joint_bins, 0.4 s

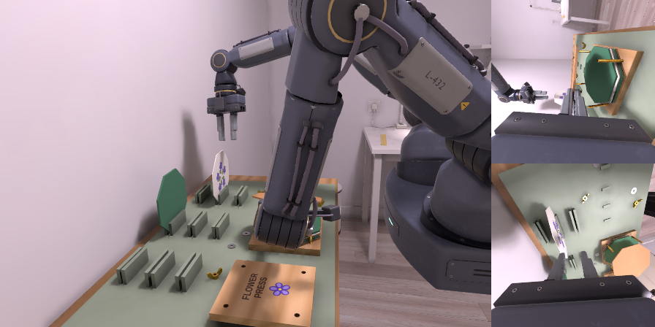R joints -5 51 -15 52 6 81 -84, 615 -212 1039, -6 25 -97, -98 19 11, 30. L joints 20 47 -2 116 69 62 -79, 405 82 957, 13 -96 -25, 3 25 -97, 3. Torso joints 572. Base. Camera 299 776 1252, 25 -93 -28, -97 -24 -5

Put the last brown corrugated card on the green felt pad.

127 141 129 112 114 122 101 69 129 130 129 130 132 128 126 0 128 128 128 128
